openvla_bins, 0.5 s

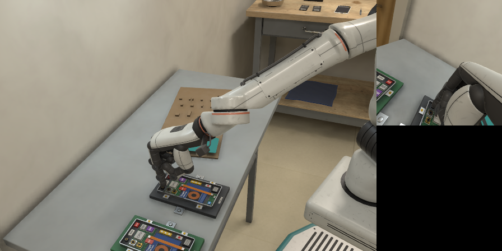R -66 150 946, -13 85 51, -90 -31 29, 0, tips 30 63 114, 25 68 177, 9 62 105, -14 57 94, -32 55 85. Base. Camera 706, -5 -82 -57

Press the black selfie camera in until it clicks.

129 130 131 127 128 129 0 128 128 128 128 128 128 128 128 128 128 128 128 128 128 128 128 128 128
